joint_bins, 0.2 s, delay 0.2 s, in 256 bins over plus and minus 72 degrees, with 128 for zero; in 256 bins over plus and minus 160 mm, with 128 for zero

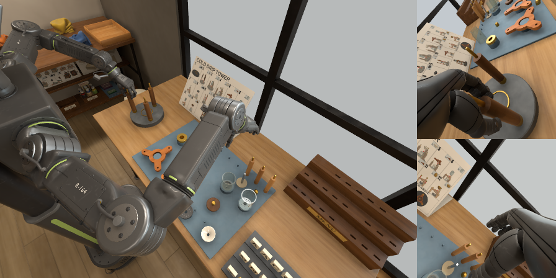R joints 128 80 -115 97 -93 66 -162, 519 -442 335, 0 0 -100, 100 0 0, 81, tips 13 -10 103, 18 89 104, 3 90 105, -11 90 102, -24 88 86. L joints 104 73 -124 122 93 -36 -17, 420 218 145, -2 2 -100, -49 87 2, 29, tips 13 -18 104, 20 -61 106, 5 -60 105, -8 -34 55, -18 -33 49. Torso joints 751. Base. Camera 169 -658 820, 44 44 -78, 74 -67 3

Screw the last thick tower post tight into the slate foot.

128 128 128 128 128 128 128 255 128 128 128 128 128 128 128 128 128 128 128 128 128 128 128 119 120 135 137 100 96 188 91 128 128 128 128 128 128 129 127 128 128 128 128 128 128 128 128 128 128 128
